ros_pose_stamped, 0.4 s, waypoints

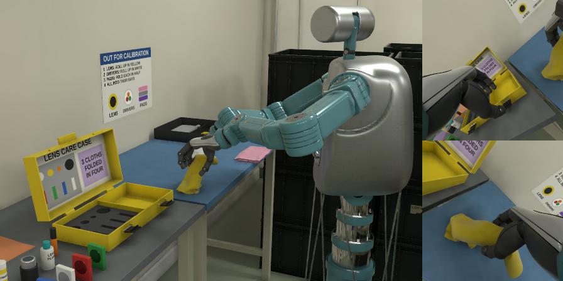R 567 19 894, 4 -1 -100, 98 -17 4, 38, tips 13 19 124, 22 74 126, 4 71 125. L 518 274 977, 34 -3 -94, -94 8 -34, 44, tips 15 -17 125, 21 -77 125, 4 -77 126. Base. Camera 115 1692 1462, 23 -94 -26, -97 -24 1
right_pose: {position: {x: 0.5673, y: 0.0185, z: 0.8941}, orientation: {x: 0.765, y: 0.644, z: 0.014, w: 0.016}}
right_gripper: {position: 0.0383}
right_thumb: {thumb_x: 0.0126, thumb_y: 0.0193, thumb_z: 0.1243}
right_index: {index_x: 0.0217, index_y: 0.0743, index_z: 0.1257}
right_middle: {middle_x: 0.0037, middle_y: 0.0710, middle_z: 0.1251}
left_pose: {position: {x: 0.5176, y: 0.2741, z: 0.9766}, orientation: {x: -0.666, y: 0.726, z: -0.127, w: 0.115}}
left_gripper: {position: 0.0444}
left_thumb: {thumb_x: 0.0150, thumb_y: -0.0171, thumb_z: 0.1245}
left_index: {index_x: 0.0214, index_y: -0.0765, index_z: 0.1253}
left_middle: {middle_x: 0.0041, middle_y: -0.0766, middle_z: 0.1255}
base: {forward: 0.0000, left: 0.0000, turn_left: 0.000}

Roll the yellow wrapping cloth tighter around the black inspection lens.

right_pose: {position: {x: 0.5663, y: 0.0142, z: 0.8721}, orientation: {x: 0.764, y: 0.645, z: 0.013, w: 0.015}}
right_gripper: {position: 0.0166}
right_thumb: {thumb_x: 0.0161, thumb_y: 0.0403, thumb_z: 0.1196}
right_index: {index_x: 0.0209, index_y: 0.0593, index_z: 0.1226}
right_middle: {middle_x: 0.0043, middle_y: 0.0661, middle_z: 0.1239}
left_pose: {position: {x: 0.5175, y: 0.2734, z: 0.9766}, orientation: {x: -0.666, y: 0.726, z: -0.127, w: 0.115}}
left_gripper: {position: 0.0447}
left_thumb: {thumb_x: 0.0152, thumb_y: -0.0171, thumb_z: 0.1245}
left_index: {index_x: 0.0214, index_y: -0.0758, index_z: 0.1252}
left_middle: {middle_x: 0.0041, middle_y: -0.0758, middle_z: 0.1255}
base: {forward: -0.0003, left: 0.0002, turn_left: 0.000}
